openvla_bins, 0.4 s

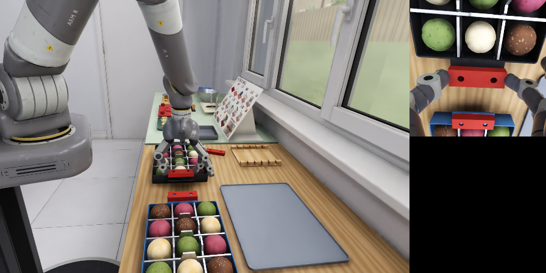R -78 104 791, -3 93 36, 99 -3 16, 77, tips 0 -52 176, 30 95 176, 0 48 178, -30 94 176. Base. Camera 462, 5 -93 -37

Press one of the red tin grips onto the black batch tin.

128 135 131 128 128 128 103 128 128 128 128 128 128 128 128 128 128 128 128 128 128 128
